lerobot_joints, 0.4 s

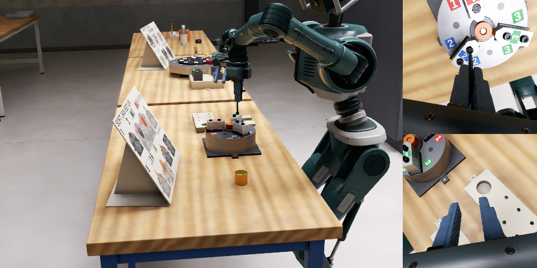R joints 103 91 -101 119 -66 60 -37, 402 -302 199, 31 55 -77, 86 -50 -1, 26. L joints 123 15 -114 107 118 -69 45, 375 16 202, 0 0 -100, -57 -82 0, 6. Torso joints 373. Base. Camera 671 1836 692, -8 -94 -32, -100 9 -2
{"right_j1.pos": 103.2, "right_j2.pos": 91.4, "right_j3.pos": -100.6, "right_j4.pos": 119.3, "right_j5.pos": -65.9, "right_j6.pos": 59.9, "right_j7.pos": -37.4, "right_grip.pos": 24, "left_j1.pos": 123.2, "left_j2.pos": 15.2, "left_j3.pos": -113.8, "left_j4.pos": 107.3, "left_j5.pos": 118.4, "left_j6.pos": -69.3, "left_j7.pos": 45.1, "left_grip.pos": 5, "t1.pos": 372.9, "forward.pos": 0.0, "left.pos": 0.0, "turn_left.pos": 0.0}

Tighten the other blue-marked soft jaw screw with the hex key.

{"right_j1.pos": 103.2, "right_j2.pos": 91.4, "right_j3.pos": -100.6, "right_j4.pos": 119.2, "right_j5.pos": -65.9, "right_j6.pos": 59.9, "right_j7.pos": -37.4, "right_grip.pos": 24, "left_j1.pos": 130.7, "left_j2.pos": 10.7, "left_j3.pos": -121.8, "left_j4.pos": 106.7, "left_j5.pos": 126.8, "left_j6.pos": -62.2, "left_j7.pos": 94.8, "left_grip.pos": 0, "t1.pos": 372.9, "forward.pos": -0.1, "left.pos": 0.1, "turn_left.pos": 0.0}
